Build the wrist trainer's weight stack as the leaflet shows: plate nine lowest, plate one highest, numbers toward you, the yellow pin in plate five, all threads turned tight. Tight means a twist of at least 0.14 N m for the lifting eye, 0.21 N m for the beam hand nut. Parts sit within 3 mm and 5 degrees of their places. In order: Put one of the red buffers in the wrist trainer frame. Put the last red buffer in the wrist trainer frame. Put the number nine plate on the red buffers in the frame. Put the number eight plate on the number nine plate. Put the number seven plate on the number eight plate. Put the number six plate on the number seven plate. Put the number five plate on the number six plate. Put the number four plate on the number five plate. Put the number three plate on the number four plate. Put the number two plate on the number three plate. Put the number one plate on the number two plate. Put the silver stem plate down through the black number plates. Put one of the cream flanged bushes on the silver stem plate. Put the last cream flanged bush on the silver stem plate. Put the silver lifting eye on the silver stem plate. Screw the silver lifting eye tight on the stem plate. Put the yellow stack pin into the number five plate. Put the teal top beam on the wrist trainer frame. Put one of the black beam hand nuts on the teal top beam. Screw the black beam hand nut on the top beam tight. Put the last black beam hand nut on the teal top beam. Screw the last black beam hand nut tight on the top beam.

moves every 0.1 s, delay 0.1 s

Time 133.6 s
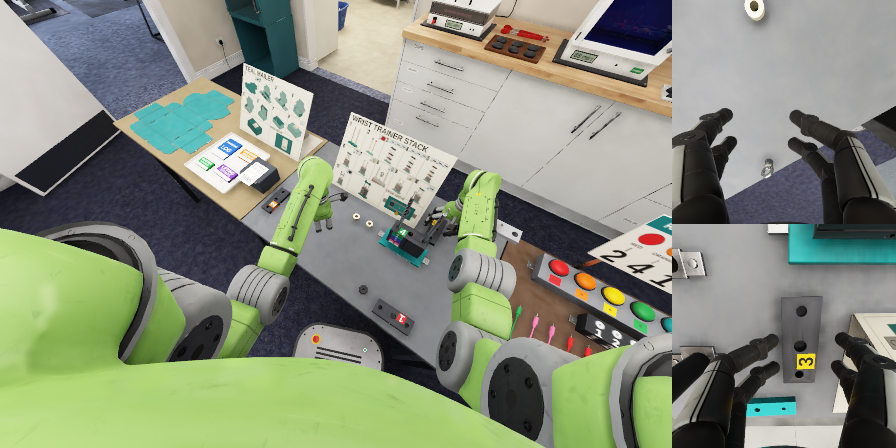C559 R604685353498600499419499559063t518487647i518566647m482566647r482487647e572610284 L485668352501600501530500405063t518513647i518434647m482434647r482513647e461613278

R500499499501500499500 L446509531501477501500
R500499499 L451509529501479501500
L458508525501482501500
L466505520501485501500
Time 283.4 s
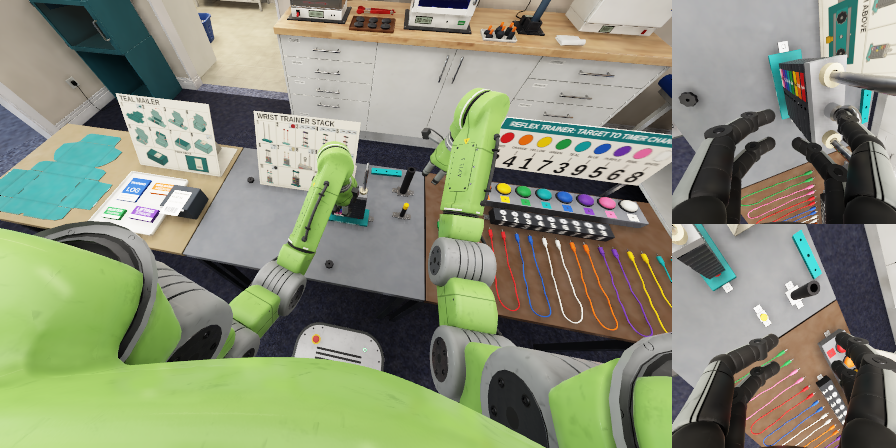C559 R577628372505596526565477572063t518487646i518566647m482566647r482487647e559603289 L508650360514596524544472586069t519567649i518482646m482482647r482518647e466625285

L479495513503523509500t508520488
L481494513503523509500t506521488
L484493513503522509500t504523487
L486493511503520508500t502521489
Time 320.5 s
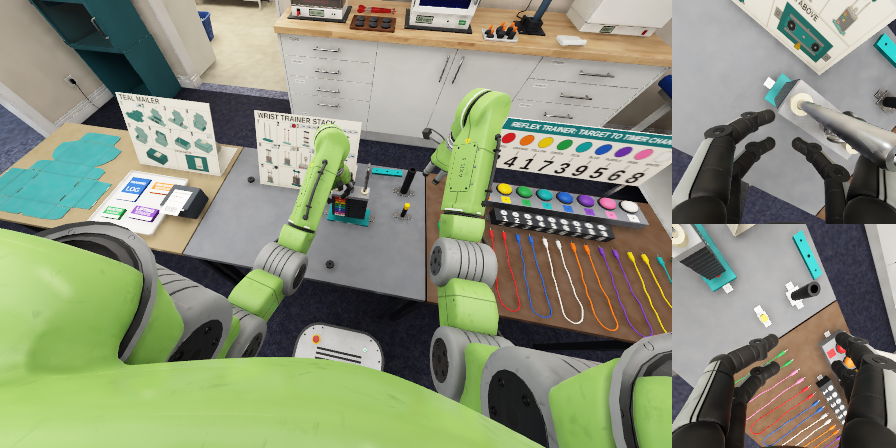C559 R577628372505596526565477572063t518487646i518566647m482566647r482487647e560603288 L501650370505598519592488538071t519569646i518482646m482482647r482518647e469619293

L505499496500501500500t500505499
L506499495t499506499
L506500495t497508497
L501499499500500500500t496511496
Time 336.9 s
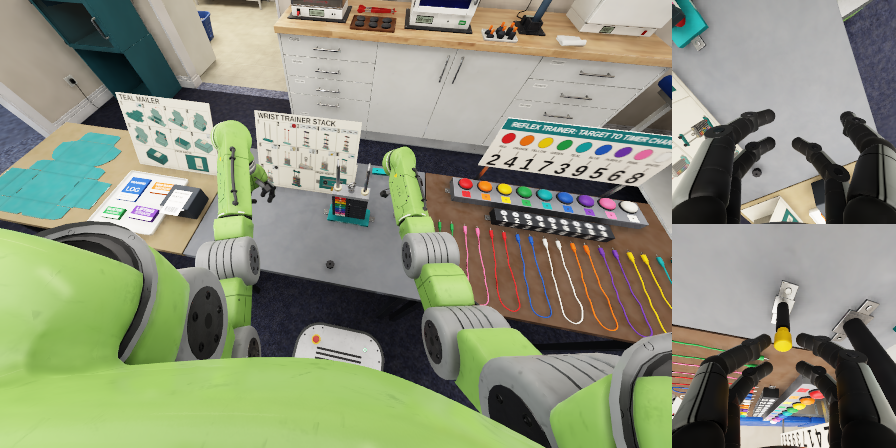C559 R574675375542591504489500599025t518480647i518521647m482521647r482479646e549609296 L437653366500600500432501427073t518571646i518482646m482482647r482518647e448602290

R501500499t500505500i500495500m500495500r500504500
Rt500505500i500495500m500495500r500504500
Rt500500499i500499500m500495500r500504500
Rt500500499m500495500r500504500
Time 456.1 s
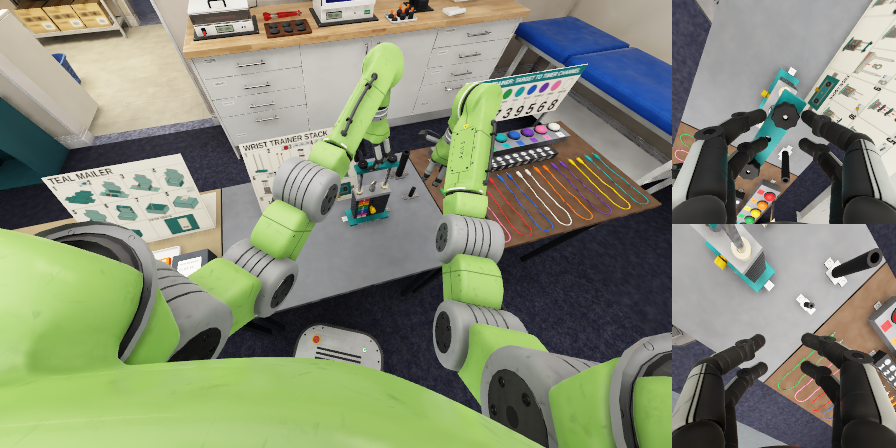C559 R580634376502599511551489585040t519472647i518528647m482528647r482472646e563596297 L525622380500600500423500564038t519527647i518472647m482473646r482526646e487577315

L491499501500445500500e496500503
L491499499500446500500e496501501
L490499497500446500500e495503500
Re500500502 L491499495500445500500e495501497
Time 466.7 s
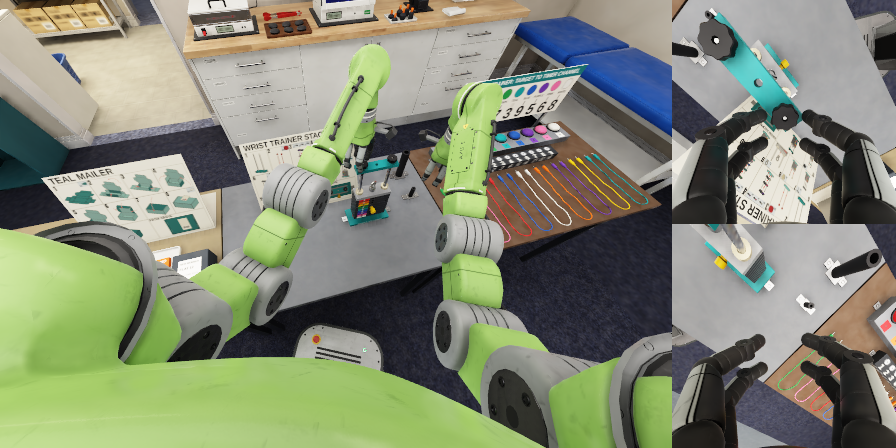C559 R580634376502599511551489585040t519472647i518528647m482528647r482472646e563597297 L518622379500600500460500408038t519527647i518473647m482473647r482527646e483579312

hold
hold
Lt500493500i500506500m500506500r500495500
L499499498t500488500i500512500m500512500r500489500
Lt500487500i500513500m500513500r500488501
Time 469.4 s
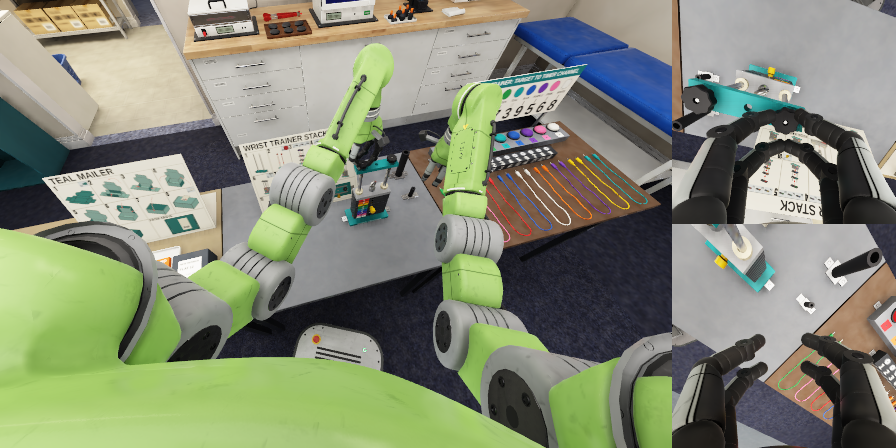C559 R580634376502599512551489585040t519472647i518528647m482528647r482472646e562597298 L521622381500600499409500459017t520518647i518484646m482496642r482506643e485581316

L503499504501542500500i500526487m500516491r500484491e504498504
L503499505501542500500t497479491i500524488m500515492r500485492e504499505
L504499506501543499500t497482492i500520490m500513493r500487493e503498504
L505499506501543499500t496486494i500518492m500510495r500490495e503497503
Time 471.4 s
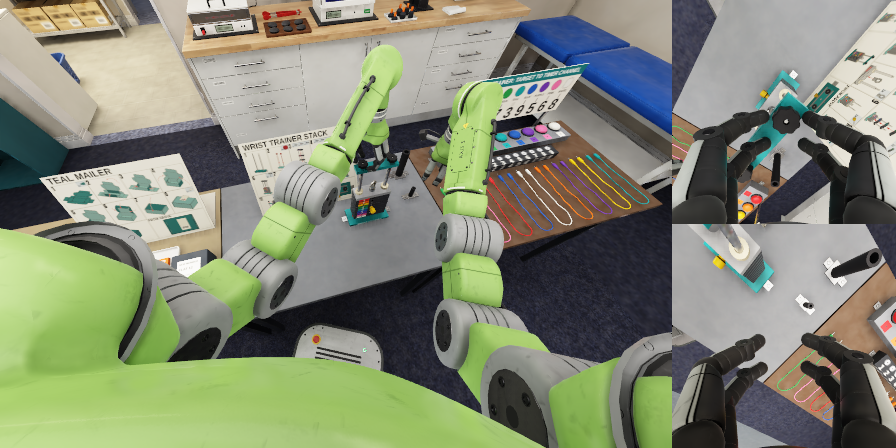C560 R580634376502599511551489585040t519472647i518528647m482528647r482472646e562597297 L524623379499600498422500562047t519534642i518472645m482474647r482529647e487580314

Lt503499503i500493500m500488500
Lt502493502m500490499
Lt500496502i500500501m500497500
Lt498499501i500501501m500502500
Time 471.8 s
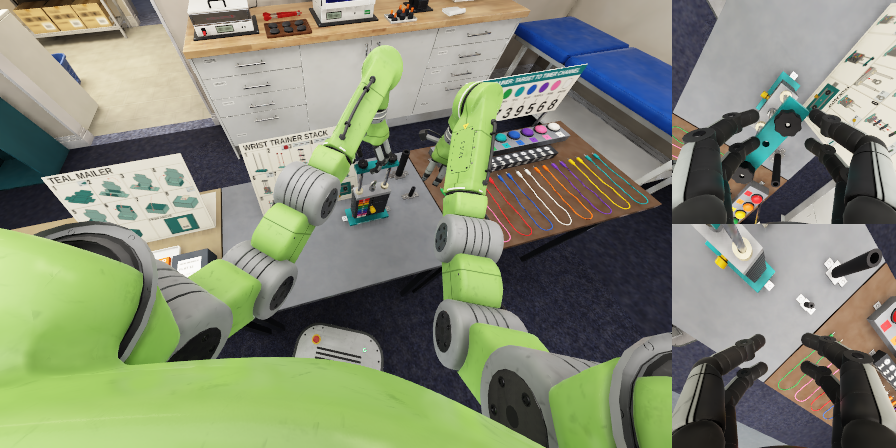C559 R580633376502599512551489585040t519472647i518528647m482528647r482472646e563597298 L524622379499600499422500562053t521534645i518465645m482462646r482534647e487580315

Lt498500501i500501501
Lt499501501
Lt499501501
L498499497m500501500
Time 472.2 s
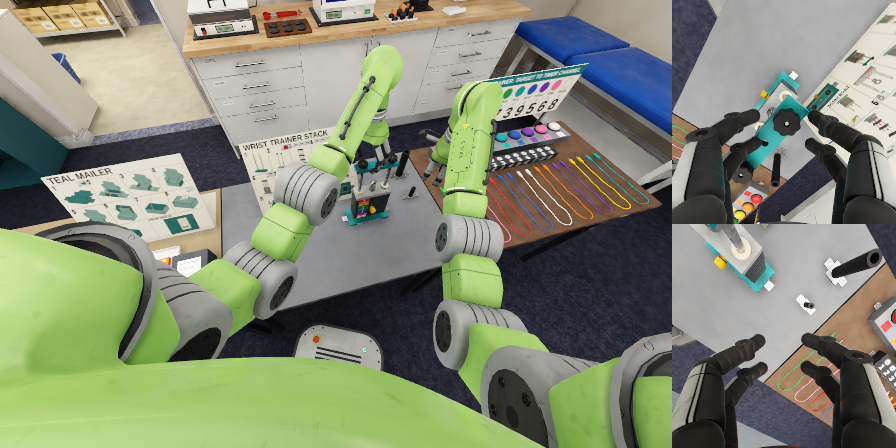C559 R580633376502599511551489585040t519472647i518528647m482528647r482472646e563597297 L524622379499600499422500562053t519534646i518465646m482465647r482534647e487580315

hold
hold
hold
L500498501501500500500
L501497502
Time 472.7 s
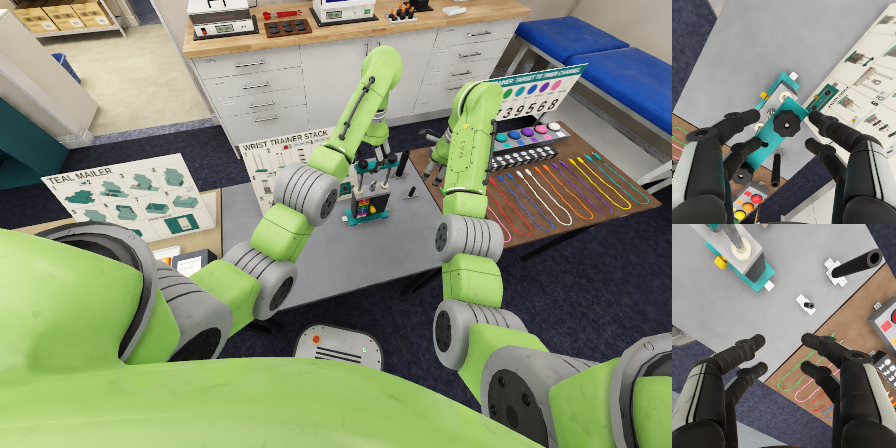C559 R580633376502599511551489585040t519472647i518528647m482528647r482472646e563597297 L524622379499600499422500562053t518535647i518465646m482465647r482534647e487580315

L501497502501500499500
L500498502501500499500
L499498501
hold
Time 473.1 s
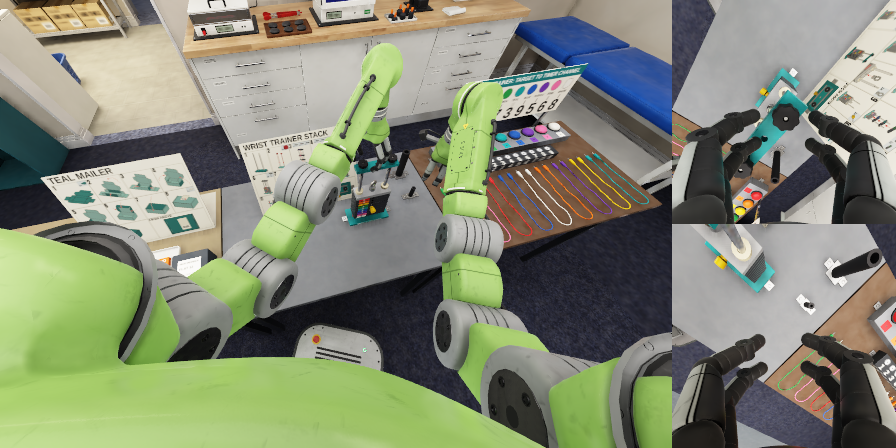C559 R580633376502599511551489585040t519472647i518528647m482528647r482472646e563597297 L525622380500600500422500562053t518535647i518465646m482465647r482534647e487580315

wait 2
Lt500495500i500504501m500505500r500495500
hold
Lt500495500i500505500m500505500r500495500
Lt500499500i500502500m500501500r500499500
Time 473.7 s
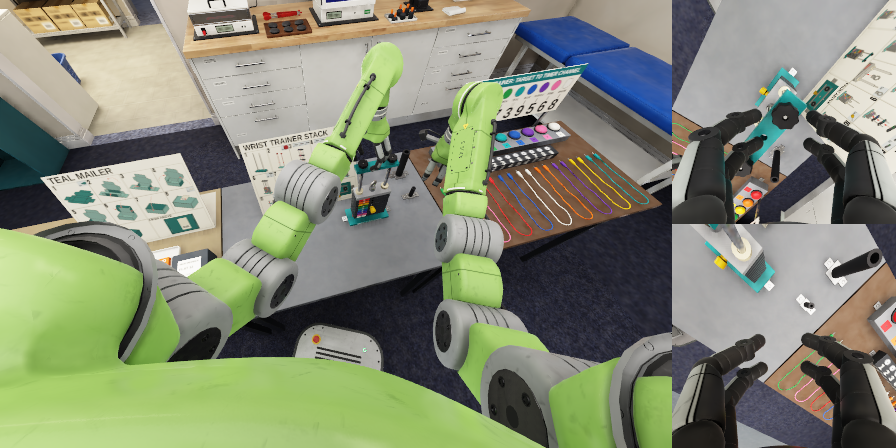C559 R580633376502599511551489585040t519472647i518528647m482528647r482472646e563597297 L525621380500600500422500562046t518530647i518469647m482469647r482530647e487580315

Lt500493498i500510498m500510498r500490498
Lt500498500i500502500m500503500r500498500
Lt500495499i500507499m500507499r500493499
Lt500501501i500498501m500498501r500502501
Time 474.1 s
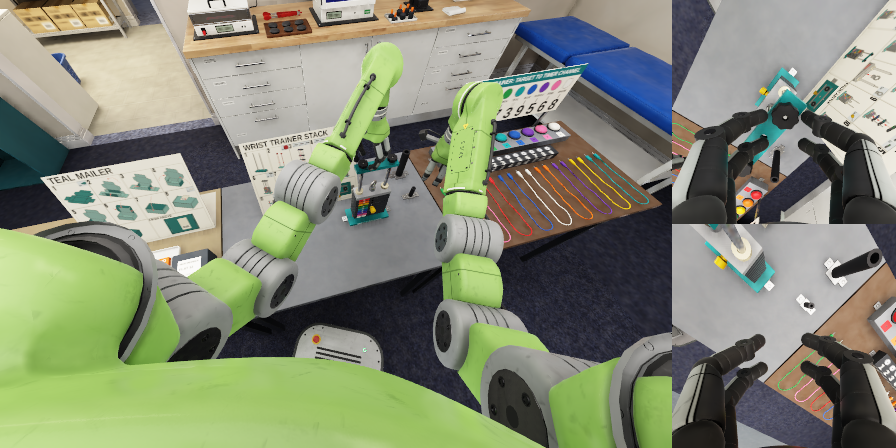C559 R580633376502599511551489585040t519472647i518528647m482528647r482472646e563597297 L525621380500600500422500562035t518526646i518475646m482475646r482525646e487580315

hold
hold
L498500499500489500500t500501500i500499500r500502500
L495500501500469500500
L493499501500454500500
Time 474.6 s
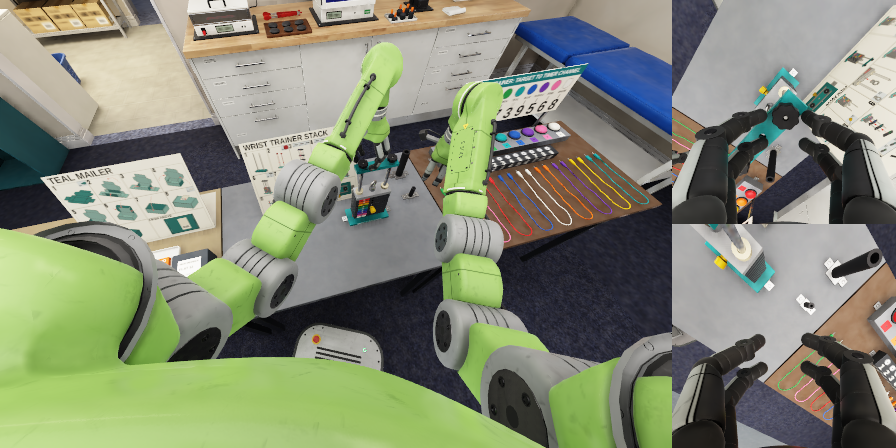C559 R580633376502599511551489585040t519472647i518528647m482528647r482472646e563597297 L524622381500600500411500547037t518527647i518473647m482473647r482527647e487579315

L491499500500449500500e496493499
L491499499500449500500e496499499
L491499498500449500500e496502500
L492499497500449500500e496502499
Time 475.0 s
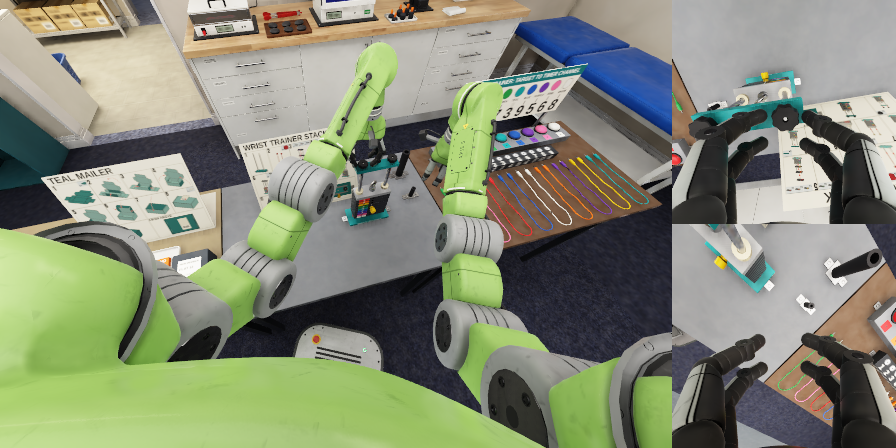C559 R580634376502599511551489585040t519472647i518528647m482528647r482472646e563597297 L521622381500600500401500485038t518527647i518473647m482473647r482527647e485577315

L492499495500449500500e496503498
L493500494500448500500e496503498
L494499493500448500500e497502497
L495499493500459500500e498501498
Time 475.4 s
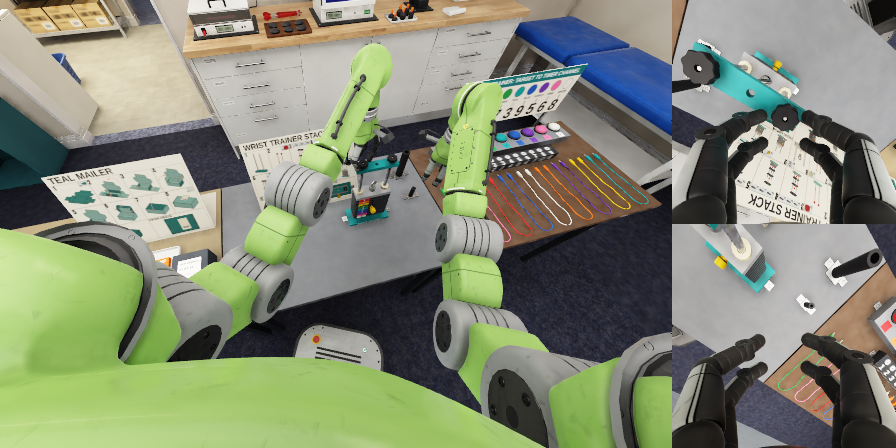C559 R580634376502599511551489585040t519472647i518528647m482528647r482472646e563597297 L519622380500600500437500422038t518527647i518473647m482473647r482527647e484578313

L497499495500479500500
hold
hold
hold
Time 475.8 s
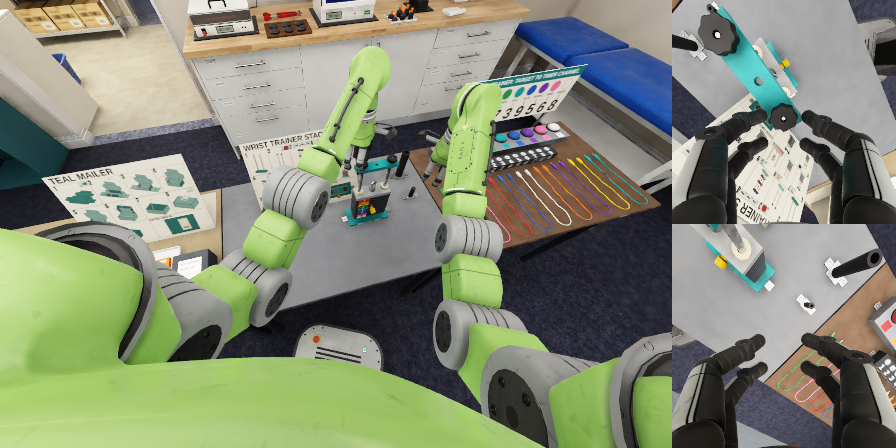C559 R580634376502599511551489585040t519472647i518528647m482528647r482472646e563597297 L518622378500600500461500408038t518527647i518473647m482473647r482527647e483579312

hold
L499499499t500497500i500503500m500503500r500497500
Lt500492500i500509500m500509500r500492500
L499499499t500488500i500512500m500513500r500488500
Lt500492500i500508500m500508500r500491500
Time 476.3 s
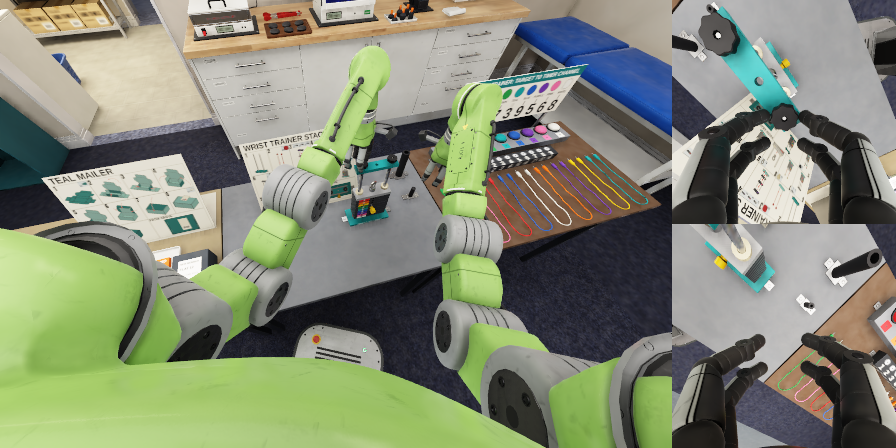C559 R580634376502599511551489585040t519472647i518528647m482528647r482472646e563597297 L518622379500600500461500408027t518522647i518478647m482479647r482522647e483579312

Lt500492497i500511496m500511496r500490496
Lt500481491i500527486m500523487r500477488
Lt500472485i500540476m500533479r500468480
Lt500472485m500525483
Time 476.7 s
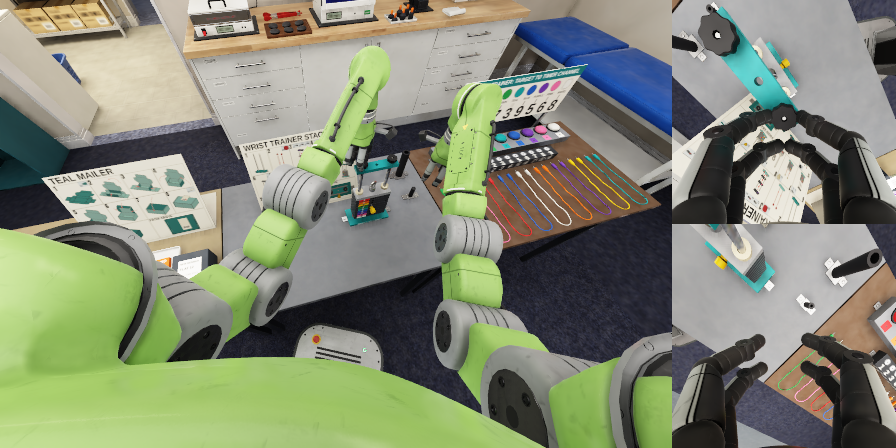C559 R580634376502599511551489585040t519472647i518528647m482528647r482472646e563597297 L518622379500600500460500408022t518519647i518481646m482495641r482506641e483579312

L499499499t500469483i500542475m500526484r500474484
Lt500469484
L500499500500502500500
L501499502500516500500
L502499503500532500500
L503499504500540500500
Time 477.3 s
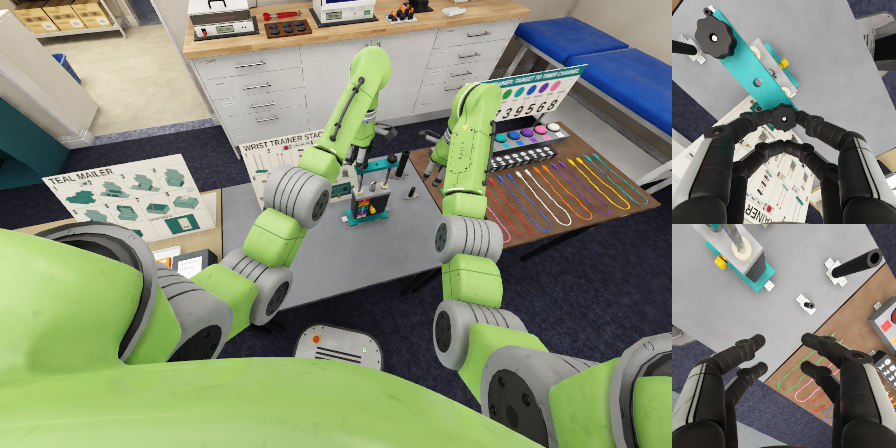C559 R580634376502599511551489585040t519472647i518528647m482528647r482472646e563597298 L518622379499600500447500415021t519518646i518482646m482496641r482506641e484580314

L504499504500542500500
L505499502500543499500
L499499498500498500500
Li500539476
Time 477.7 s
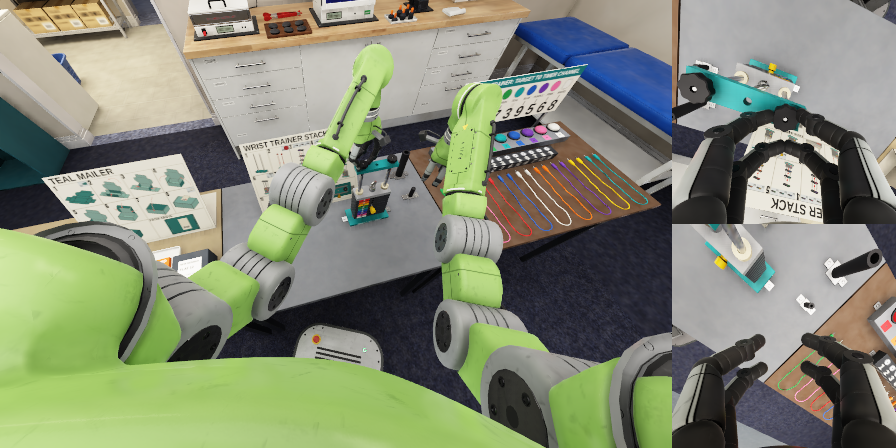C559 R580634376502599511551489585040t519472647i518528647m482528647r482472646e563597298 L520622380500600499412499452019t520518646i518483646m482496641r482506641e485581315

hold
hold
hold
L495499505501506500500
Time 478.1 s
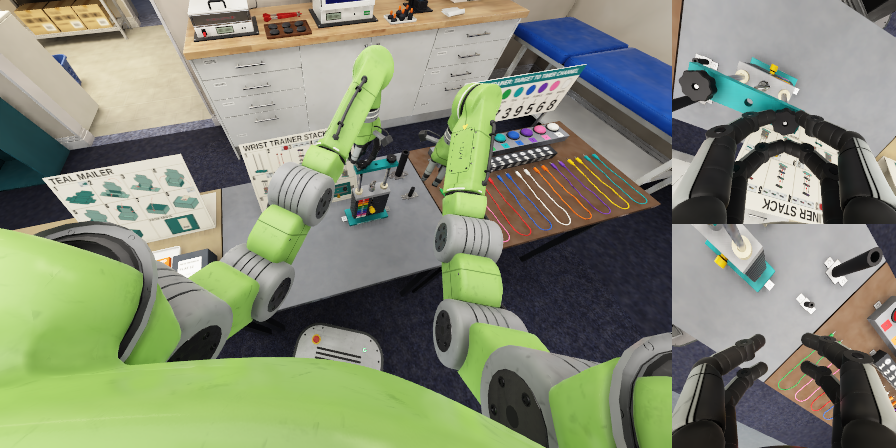C559 R579634377502599511551489585040t519472647i518528647m482528647r482472646e562597298 L520622380499600499421499439018t518518646i518484646m482496641r482506641e484580315

L494499507501512499500
L494499507501514499500
L495499507501512500500
L494499507501508500500
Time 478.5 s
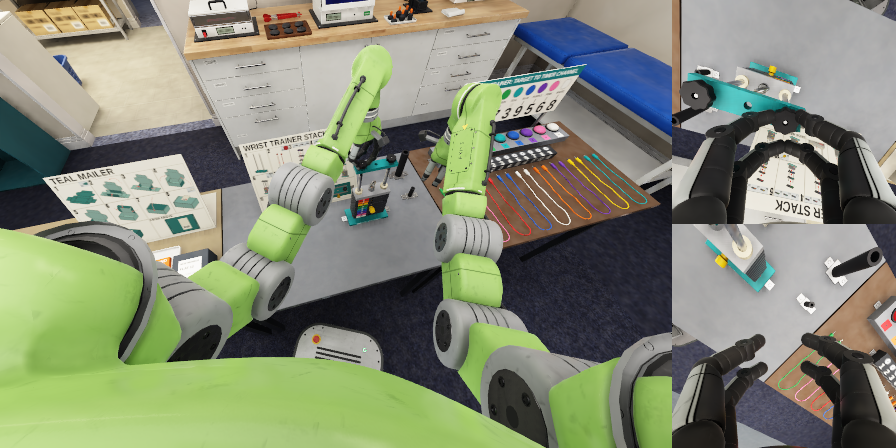C559 R579634377502599512551489585040t519472647i518528647m482528647r482472646e562597299 L520622381500600500413500451018t520518646i518484646m482496641r482506641e484581316

L494499506
hold
hold
hold
L495499504501503501500
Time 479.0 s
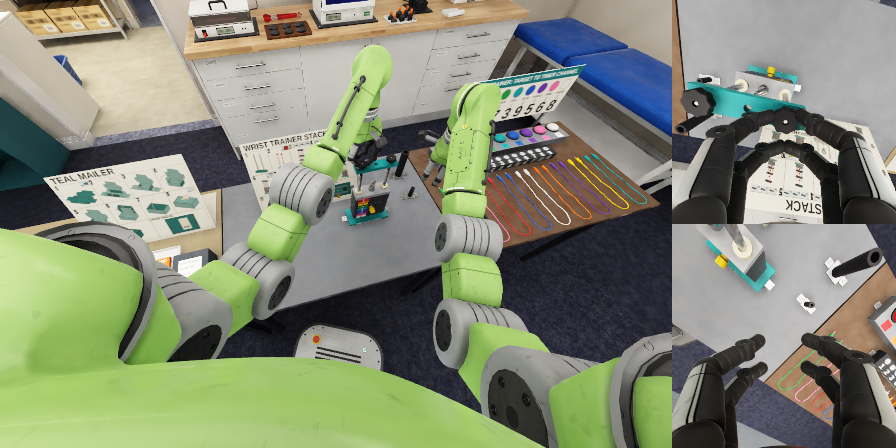C559 R579634377502599512551489585040t519472647i518528647m482528647r482472646e562597299 L520622382501600500410501457018t521518646i518484646m482496641r482506641e484581317

L496499503501506501500
L496499503501510500500
L496499503500512500500
L496499503500512500500
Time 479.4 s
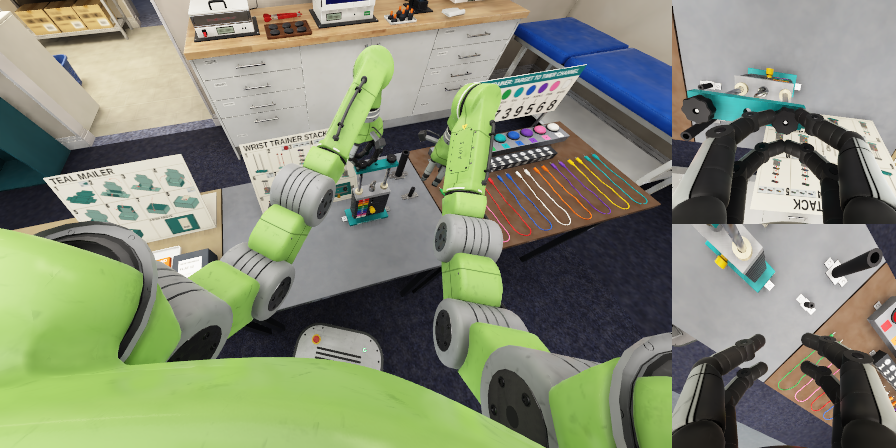C559 R579634377502599511551489585040t519472647i518528647m482528647r482472646e562597299 L521622381501600500406501466018t521518646i518484646m482496641r482506641e484582316

L496499504501510500500e500498503
L495499504501506500500e499497502
hold
Lt497472485i500538477m500524484r500475485
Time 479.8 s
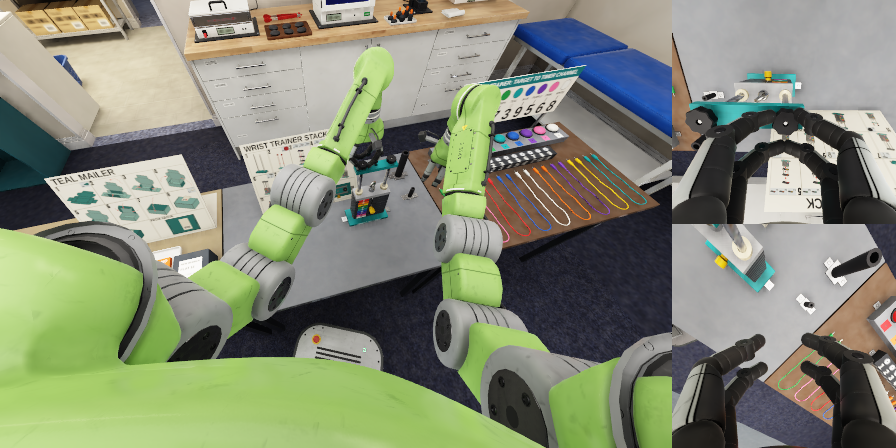C559 R579635377502599512551489585040t519472647i518528647m482528647r482472646e562597299 L521623381501600500403501476017t521517646i518484646m482496641r482506641e485582316

hold
hold
L498500500500500500500
hold
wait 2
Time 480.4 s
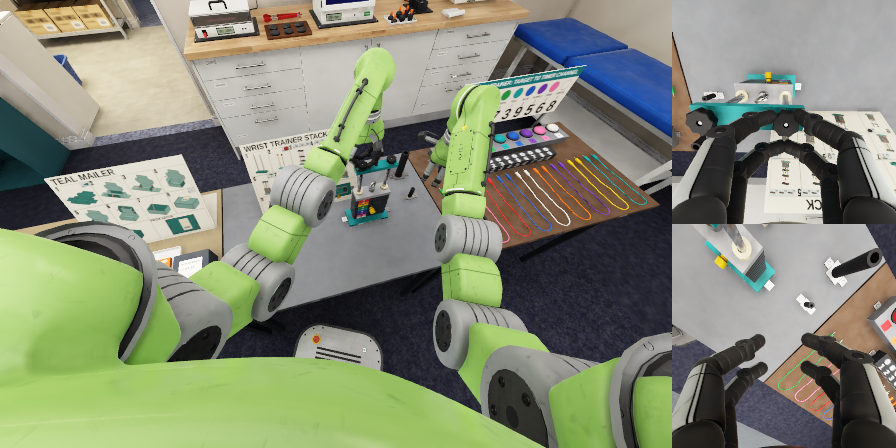C559 R579635377502599511551489585040t519472647i518528647m482528647r482472646e562597298 L521623380501600499403501476016t521517646i518484645m482496641r482506641e485582316

Lt498475488i500534481m500522487r500478487
Lt499489496i500516494m500510495r500489495
Lt500501500i500499500m500499500r500501500
Lt501501500i500498500m500498500r500502500
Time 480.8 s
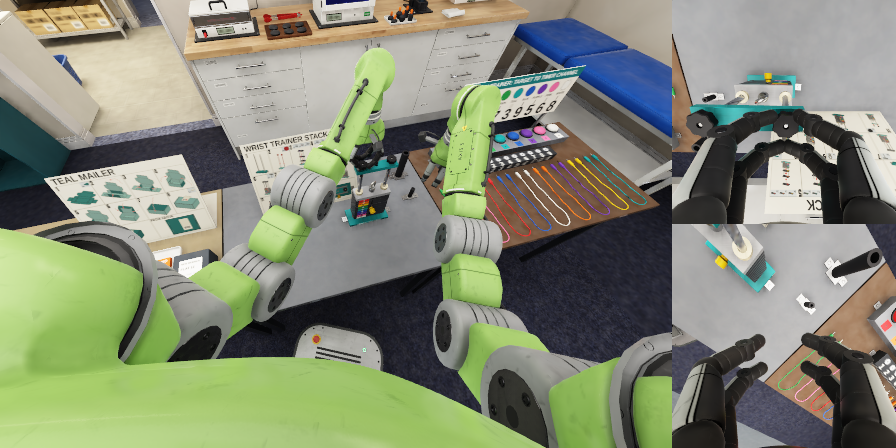C559 R580635377502599512551489585040t519472647i518528647m482528647r482472646e562598298 L521623380501600499403500477015t520516646i518485645m482496642r482506642e485582316

Lt500501500i500498500m500498500r500503500
Lt500501500i500499500m500498500r500502500
Lt499503500i500497500m500497500r500503500
Lt498510500i500490500m500484503r500515503
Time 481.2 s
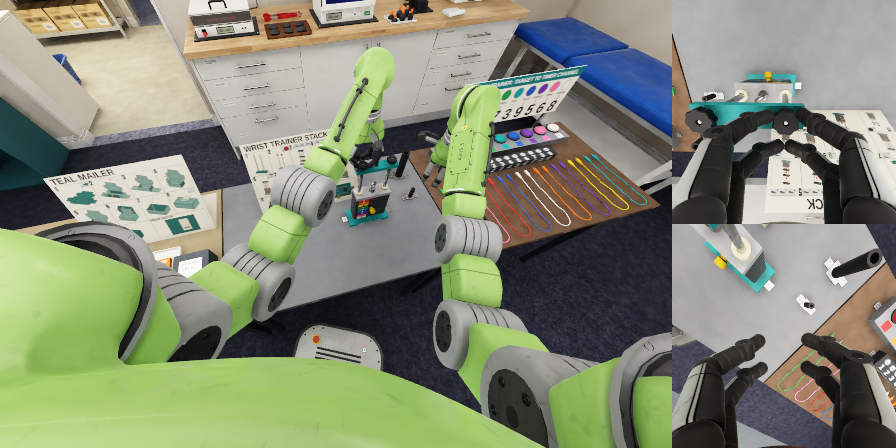C559 R580635376502599511551489585040t519472647i518528647m482528647r482472646e563598297 L521623380501600499403501477023t521520646i518481646m482493642r482509642e485582315

Lt498513500i500488501m500481504r500518504
Lt498508500i500492500m500484503r500515503
Lt499501500i500497500m500490502r500509502
hold
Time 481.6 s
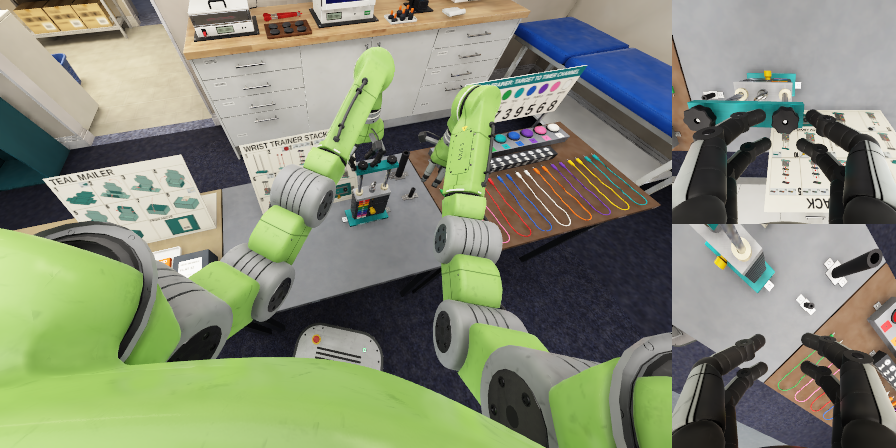C559 R580635376502599511551489585040t519472647i518528647m482528647r482472646e563598297 L521623380501600500403501476045t519532647i518471647m482476645r482525646e485582315

Lt500498500
hold
Lm500499500r500501500
hold
L499499499
L498491500501501500500
L496481502
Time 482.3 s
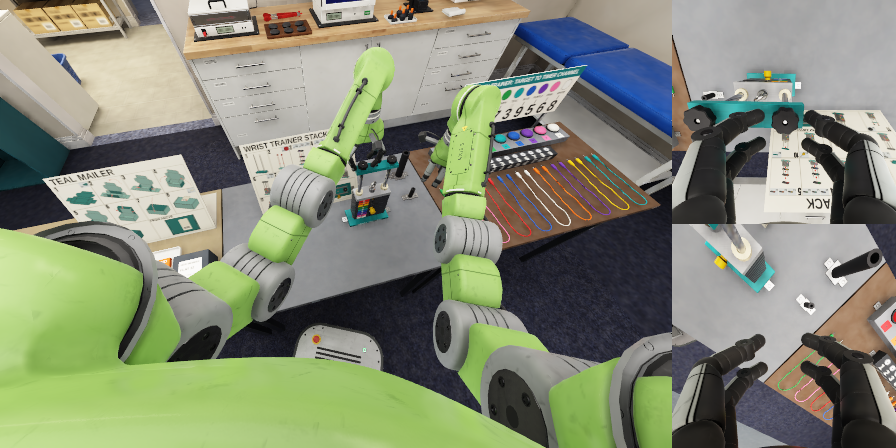C559 R580635376502599511551489585040t519472647i518528647m482528647r482472646e563598297 L521623380501600500403500476044t519530647i518470646m482470646r482530647e485582315

L496471502
L497467500
L497473502499500501500
L495483507
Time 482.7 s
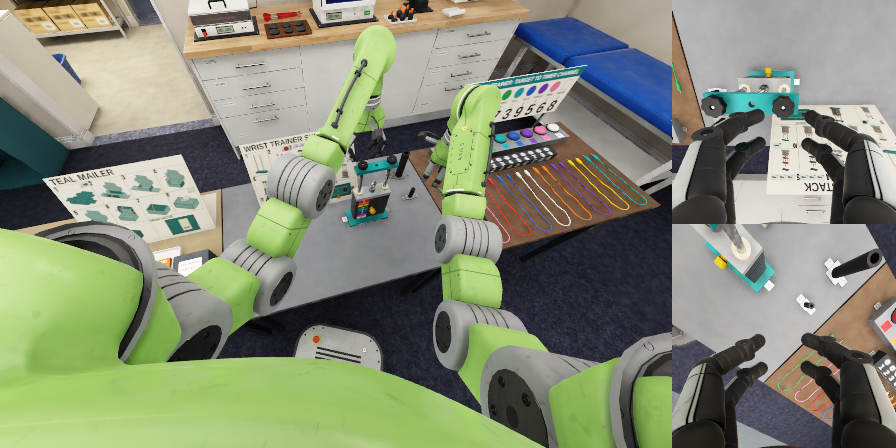C559 R580635376502599511551489585040t519472647i518528647m482528647r482472646e563598297 L520612381501600501403501477044t519530647i518470646m482470646r482530647e485572316

L489495510499500501500
L482502511
L472504509
L462502505501500499500
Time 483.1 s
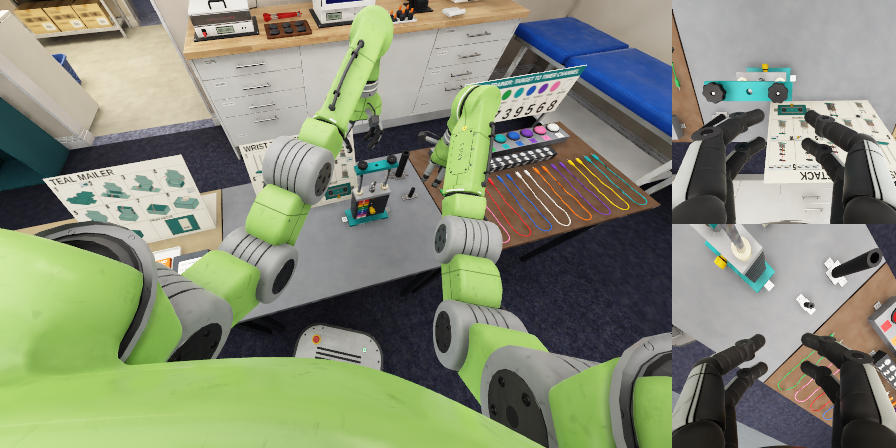C559 R580635376502599511551489585040t519472647i518528647m482528647r482472646e562598297 L516610385499600499403499477044t519530647i518470646m482470646r482530647e484570319

L450502502
Re500498502 L442504502501500500500e471515499
L441504503e472512500
L448504504e476508501
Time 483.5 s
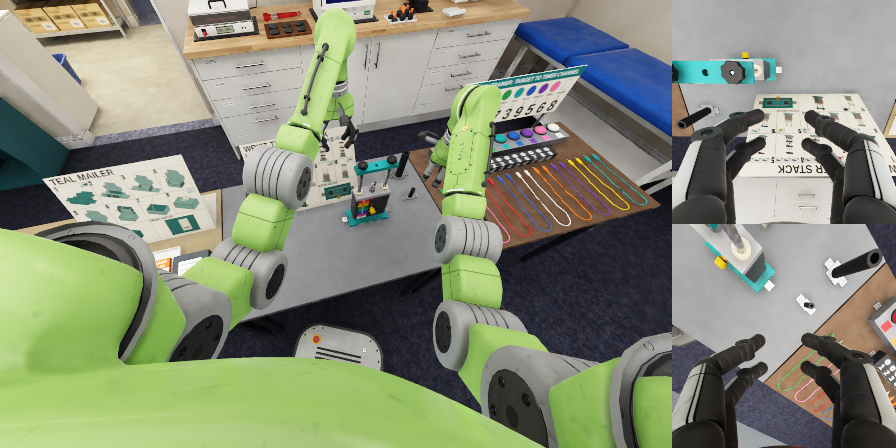C559 R580634376502599511551489585040t519472647i518528647m482528647r482472646e563597297 L495612388500600501403500477044t519530647i518470646m482470646r482530647e471575318

L459502503
L472502501
L484499500500500500500
hold
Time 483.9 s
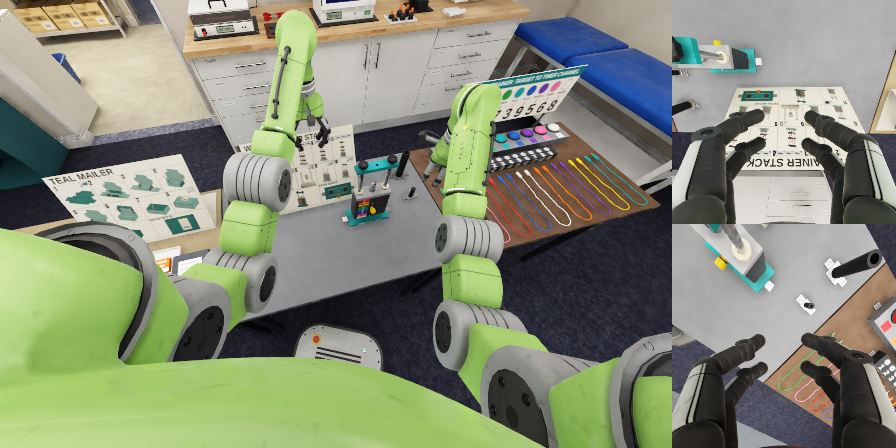C559 R580634376502599511551489585040t519472647i518528647m482528647r482472646e563597297 L479613390500600500403500477044t519530647i518470646m482470646r482530647e465576318

hold
hold
hold
hold
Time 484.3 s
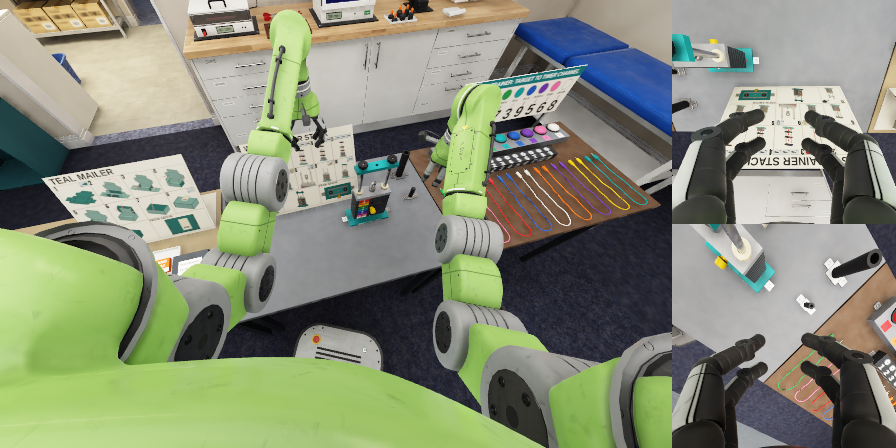C559 R580634376502599511551489585040t519472647i518528647m482528647r482472646e563597297 L479612390500600500403500477044t519530647i518470646m482470646r482530647e465576318

hold
L501500499
hold
L501499498
hold
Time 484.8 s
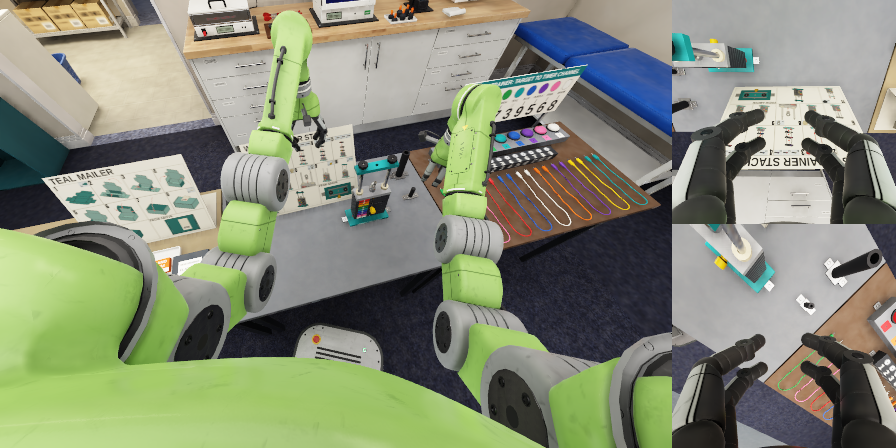C559 R580634376502599511551489585040t519472647i518528647m482528647r482472646e563597297 L479613390500600500403500477044t519530647i518470646m482470646r482530647e465576318

hold
hold
hold
hold
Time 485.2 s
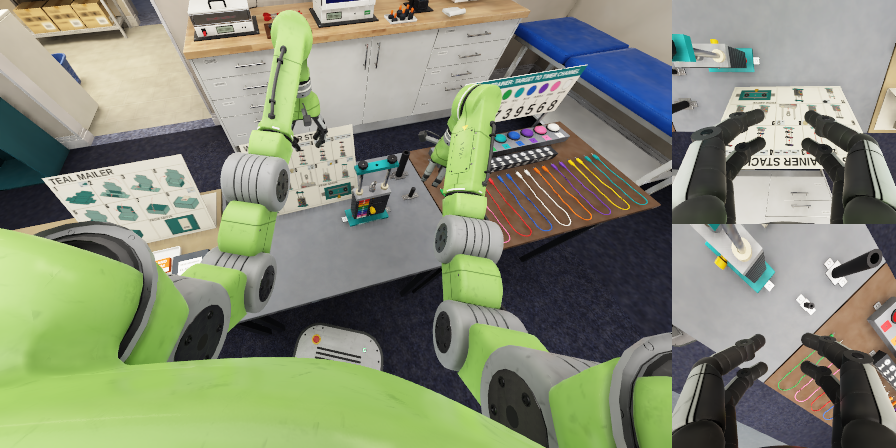C559 R580634376502599511551489585040t519472647i518528647m482528647r482472646e563597297 L479613390500600500403500477044t519530647i518470646m482470646r482530647e465576318

L500499499
hold
hold
hold
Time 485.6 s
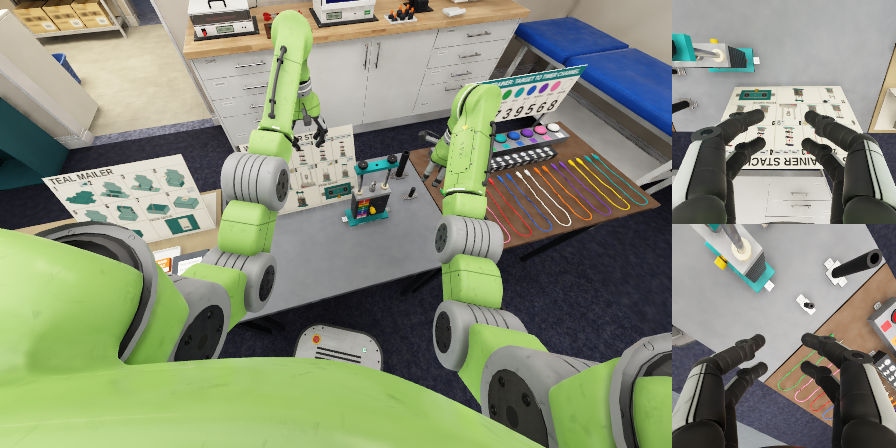C559 R580634376502599511551489585040t519472647i518528647m482528647r482472646e563597297 L479613390500600500403500477044t519530647i518470646m482470646r482530647e465576318

done
